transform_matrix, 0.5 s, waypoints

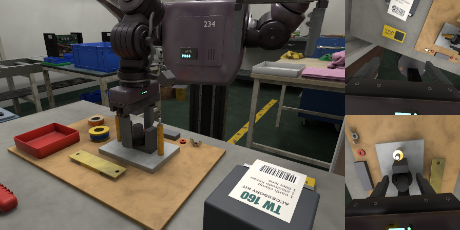R 497 -48 53, 0 0 -100, 97 -23 0, 64. L 451 211 251, 0 0 -100, 0 -100 0, 110. Base. Camera 916 186 288, -88 -32 -36, -34 94 -1
right matrix: 0.225 0.974 -0.001 0.497 0.974 -0.225 -0.002 -0.048 -0.002 -0.001 -1.000 0.053; gripper: 0.064
left matrix: 1.000 -0.001 -0.003 0.451 -0.001 -1.000 0.000 0.211 -0.003 0.000 -1.000 0.251; gripper: 0.110
base: 0.000 0.000 0.000

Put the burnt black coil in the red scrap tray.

right matrix: 0.225 0.974 -0.003 0.497 0.974 -0.225 -0.003 -0.048 -0.003 -0.002 -1.000 0.064; gripper: 0.038
left matrix: 1.000 -0.001 -0.002 0.451 -0.001 -1.000 0.000 0.211 -0.002 0.000 -1.000 0.251
